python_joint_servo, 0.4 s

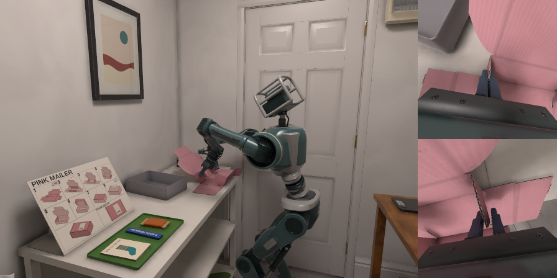R joints 86 21 -93 55 -85 99 -158, 548 -181 52, -27 -6 -96, 21 -98 0, 18. L joints 111 10 -128 100 -110 61 -70, 529 53 67, 54 12 -83, 22 -98 0, 2. Torso joints 330. Base. Camera -405 1407 574, 53 -83 -17, -84 -54 -1
right.servo_j([1.498, 0.359, -1.622, 0.953, -1.479, 1.733, -2.756])
right.gripper.move(0.018)
left.servo_j([1.944, 0.173, -2.225, 1.741, -1.920, 1.069, -1.215])
left.gripper.move(0.002)
torso.move(0.330)
base.move(0.000, 0.000, 0.000)

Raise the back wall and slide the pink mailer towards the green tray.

right.servo_j([1.497, 0.354, -1.621, 0.947, -1.479, 1.734, -2.757])
right.gripper.move(0.000)
left.servo_j([1.943, 0.172, -2.227, 1.743, -1.929, 1.070, -1.206])
left.gripper.move(0.000)
